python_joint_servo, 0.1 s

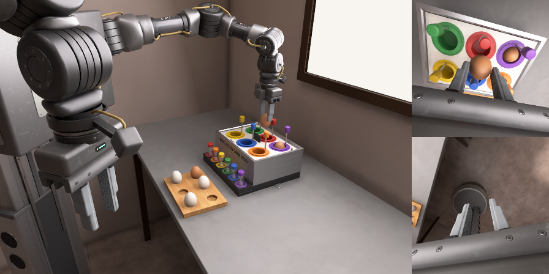R joints 134 43 -125 129 -68 22 -4, 420 -300 1186, 0 0 -100, -9 -100 0, 33. L joints 101 52 -123 69 -71 15 -29, 551 542 1023, -1 0 -100, 69 -73 0, 39. Torso joints 856. Base. Camera 668 -573 1459, -28 86 -43, 95 30 -2
right.servo_j([2.343, 0.747, -2.186, 2.253, -1.186, 0.385, -0.073])
right.gripper.move(0.033)
left.servo_j([1.768, 0.905, -2.138, 1.200, -1.232, 0.265, -0.508])
left.gripper.move(0.039)
torso.move(0.856)
base.move(0.000, 0.000, 0.000)

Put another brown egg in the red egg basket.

right.servo_j([2.344, 0.750, -2.187, 2.255, -1.187, 0.385, -0.073])
left.servo_j([1.711, 0.896, -2.137, 1.164, -1.181, 0.257, -0.524])
left.gripper.move(0.036)
